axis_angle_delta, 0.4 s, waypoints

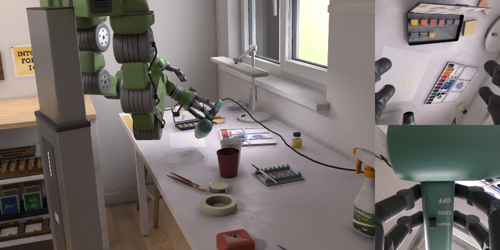R 483 0 153, 63 -54 -56, 27 82 -50, 29, tips 19 -22 146, 18 23 146, -18 23 146, -18 -22 146. L 517 381 208, 43 -27 -86, 89 -3 45, 109, tips 19 63 147, 18 -62 147, -18 -63 146, -18 63 147. Base. Camera -527 -1574 649, 48 84 -27, 86 -51 -5

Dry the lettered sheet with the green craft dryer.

right position: -0.5 -0.8 0.1; rotation: -0.81 0.47 0.35 0.1; gripper: 1.4; thumb: 0.0 3.2 -1.5; index: -0.1 -4.7 -2.9; middle: -0.1 -4.7 -3.0; ring: -0.1 4.5 -2.9
left position: 0.0 0.0 0.0; gripper: 10.9; thumb: 0.0 0.0 0.0; index: 0.0 0.0 0.0; middle: 0.0 0.0 0.0; ring: 0.0 0.0 0.0
base: 0.0 0.0 0.0
